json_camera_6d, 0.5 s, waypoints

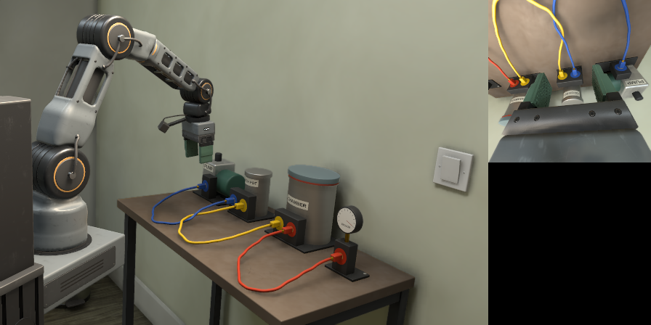R -131 -21 1474, 0 96 29, -57 -23 79, 70. Base. Camera 530, 8 -97 -23
{"arm": {"position": [-0.131, -0.021, 1.474], "rotation": [-0.819, 0.168, -0.548, -0.573, -0.233, 0.786], "gripper": 0.070}, "base": [0.000, 0.000, 0.000]}

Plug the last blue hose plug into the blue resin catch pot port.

{"done": true}
